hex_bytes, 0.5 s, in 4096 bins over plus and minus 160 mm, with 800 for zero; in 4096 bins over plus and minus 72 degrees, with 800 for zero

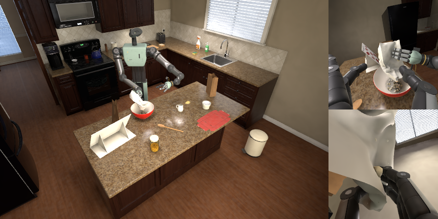R -298 1125 1794, 7 -25 -96, 88 -44 18, 0, tips 0 -18 142, 23 -8 142, 0 0 147, -23 -6 144. L -61 1049 1848, -88 9 -46, -43 26 87, 72, tips 0 46 145, 23 -101 131, 0 -44 147, -23 -102 129. Base. Camera 2303, 0 59 81, 100 0 0

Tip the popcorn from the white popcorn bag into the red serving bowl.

73D7708577D379F85DFFF8008008008008008008008008008008008008068068038008008006CB800800800800800800800800800800800800800800800
